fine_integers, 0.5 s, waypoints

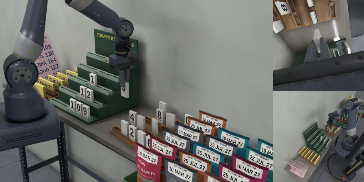R 448 -36 187, 1 0 -100, -97 -23 -1, 11. Base. Camera -165 -1448 762, 40 84 -37, 90 -43 -2
44777,-3604,18699,-24651,19410,-69,1082,0,0,0

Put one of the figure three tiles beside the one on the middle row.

41836,10817,18848,-25104,18772,12,0,2,-12,0
